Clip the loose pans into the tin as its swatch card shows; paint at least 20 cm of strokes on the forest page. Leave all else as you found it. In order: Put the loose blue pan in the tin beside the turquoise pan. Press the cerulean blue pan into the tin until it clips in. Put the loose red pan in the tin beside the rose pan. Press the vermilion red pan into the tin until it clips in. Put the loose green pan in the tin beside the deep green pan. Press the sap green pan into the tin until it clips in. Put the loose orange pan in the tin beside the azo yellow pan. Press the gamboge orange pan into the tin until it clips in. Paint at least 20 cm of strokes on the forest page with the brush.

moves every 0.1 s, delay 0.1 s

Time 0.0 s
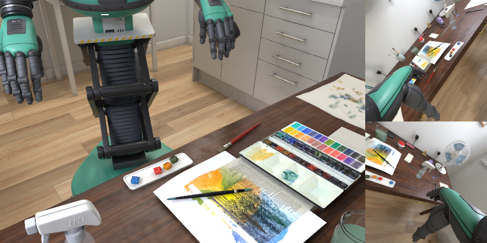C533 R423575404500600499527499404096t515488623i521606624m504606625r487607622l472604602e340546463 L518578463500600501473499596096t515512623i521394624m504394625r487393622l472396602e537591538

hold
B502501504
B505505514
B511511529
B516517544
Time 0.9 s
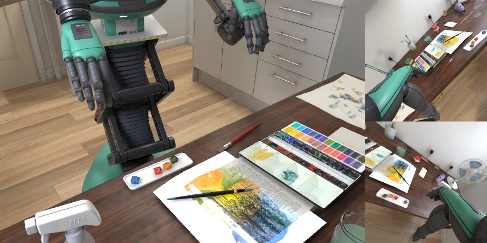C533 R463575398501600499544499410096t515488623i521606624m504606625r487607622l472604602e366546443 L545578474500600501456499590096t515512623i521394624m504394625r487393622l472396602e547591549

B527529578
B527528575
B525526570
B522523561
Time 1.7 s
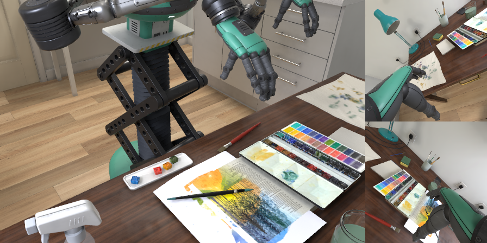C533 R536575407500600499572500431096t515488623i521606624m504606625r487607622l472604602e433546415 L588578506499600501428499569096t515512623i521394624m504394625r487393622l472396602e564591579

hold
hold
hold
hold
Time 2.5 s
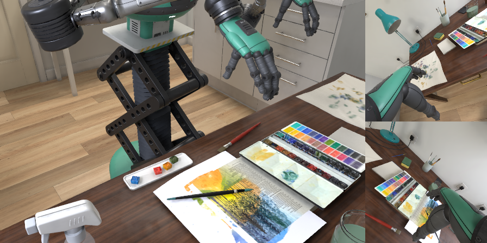C533 R536575407501600500572499431096t515488623i521606624m504606625r487607622l472604602e435546415 L588578506499600501428499569096t515512623i521394624m504394625r487393622l472396602e564591580

hold
hold
Ri499500500m500495500r500499500
Ri497500500m500471496r500482501l500495503
Ri496500500m501447477r501452490l503467506
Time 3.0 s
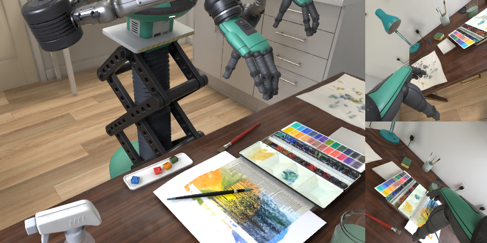C533 R536575407501600500572499431096t515488623i520606624m504602625r487605622l472604602e435546415 L588578506499600501428499569096t515512623i521394624m504394625r487393622l472396602e564591580

Ri495500500m502449460r502438461l507440489
Rm502471456r502458450l507444459
Rm501490473r501485463l502473455
Rr501499482l501496474
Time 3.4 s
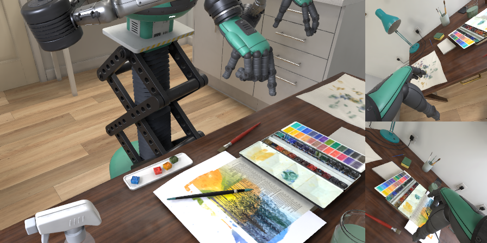C533 R536575407501600500572499431072t515488623i515605624m506544577r490540574l479537570e435546415 L588578506499600501428499569096t515512623i521394624m504394625r487393622l472396602e564591580

Rm500499497l500501493
Rr500500495l501500498
Rr500500498
Rl501500498
Rl500500498
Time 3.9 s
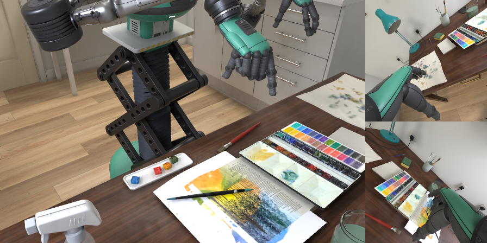C533 R536575407501600500572499431072t515488623i515605624m506543574r490540567l479539561e435546415 L588578506499600501428499569096t515512623i521394624m504394625r487393622l472396602e564591580

hold
hold
Rl500500499
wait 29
R498501499i500498501 L501499502
R485507495500496500500t500506502i500488502 L508495509e507491513
R471514489500492500500t500511501i500483499 L516490517e512482526
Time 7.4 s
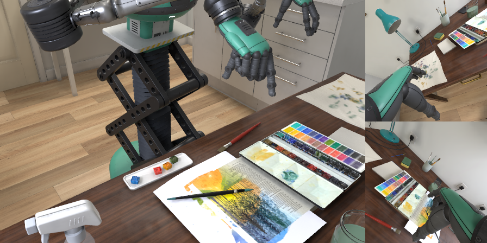C533 R536575406501600500573499431071t515488623i515604624m506543574r490540567l479539560e435546415 L588577507499600501428499569096t515512623i521394624m504394625r487393622l472396602e564591580

R459520485500490500500t500511501i500487497 L523486525e514476535
R455522484500489500500t500510499i500490489 L526484529e510474537
R454523483501489500500t500509495i501489484 L526484529e507474536
R454522482501489500500t500511489i501490487 L525485527e504474532
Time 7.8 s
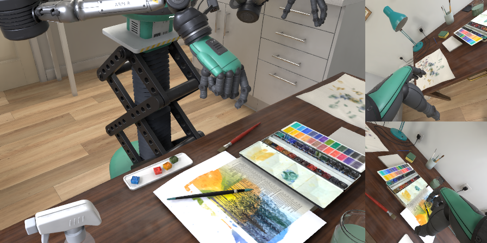C533 R519583400500600499582499443046t515502624i515583618m506543574r490540567l479539560e417542419 L597572517499600501427499569096t515512623i521394624m504394625r487393622l472396602e569582593

R454524482501488500500t500512484i501490494 L520488521e502478526
R454524482500488500500t500510487i501490499 L515491515e501483519
R454524482500488500500t501511493i501495500 L508495508e501490511
R455526483500489500500t501509498i500496500
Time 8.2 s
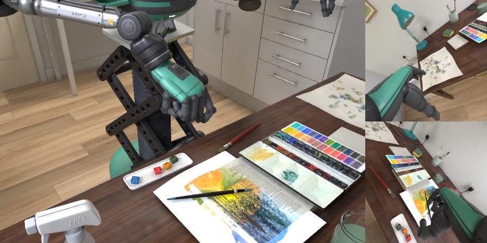C533 R501593393500600500590500457024t516517608i517570608m506543574r490540567l479539560e401533428 L605567525499600501427499569096t515512623i521394624m504394625r487393622l472396602e570573603

R457528483500488500500t501504499i500498500
R459531484500488500500
R463534486500488500500t500500499
R467535488500489500500t500503500
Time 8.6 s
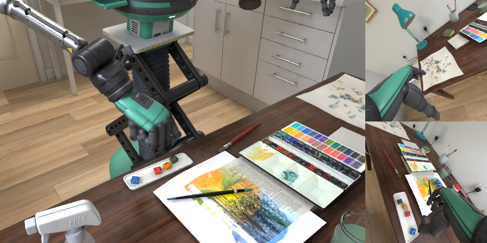C533 R482607386500600500597500474017t517523606i517567608m506543574r490540567l479539560e394527434 L605567525499600501427499569096t515512623i521394624m504394625r487393622l472396602e570572605

R476529491500491500500t499500500i500499499
R484522494500493501500t500502499i501496498m500500499r500500499l500500499
R492512497t500501500i500499500m500501500l501500500
Rt501502500i500499500
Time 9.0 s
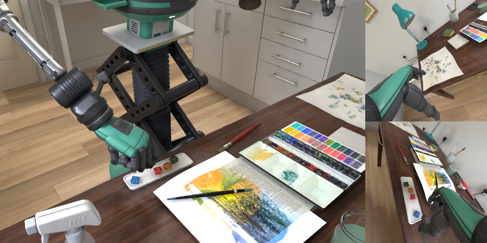C533 R475616383500600500599500483014t516525606i518565607m506543574r490540566l478539559e395529433 L605567525499600501427499569096t515512623i521394624m504394625r487393622l472396602e570572605

Ri500502501m500500501
hold
Ri500501500
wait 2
R499512503
R498524505500499500500
